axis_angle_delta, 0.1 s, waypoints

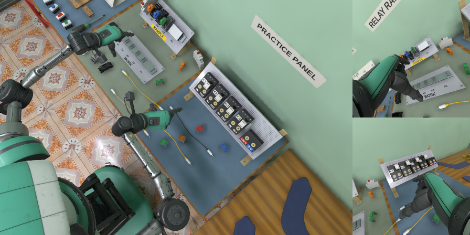R 570 77 185, 55 35 -75, 63 -77 10, 72, tips 15 -12 123, 15 106 124, 6 43 74, -10 40 66, -22 39 60. L 611 417 186, 31 0 -95, -95 -8 -30, 72, tips 15 12 123, 15 -106 124, 6 -43 74, -10 -40 66, -21 -39 60. Base. Camera 382 -212 1125, 19 23 -95, 77 -64 0

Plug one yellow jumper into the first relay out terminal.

right position: 0.0 0.0 -0.2; gripper: 6.0; thumb: 0.0 1.0 0.2; index: 0.0 -1.0 0.2; middle: 0.0 0.0 0.0; ring: 0.0 0.0 0.0; little: 0.0 0.0 0.0
left position: -0.3 0.0 -0.4; rotation: 0.97 -0.05 -0.22 0.2; gripper: 6.0; thumb: 0.0 -1.0 0.2; index: 0.0 1.0 0.2; middle: 0.0 0.0 0.0; ring: 0.0 0.0 0.0; little: 0.0 0.0 0.0
base: 0.0 0.0 0.0
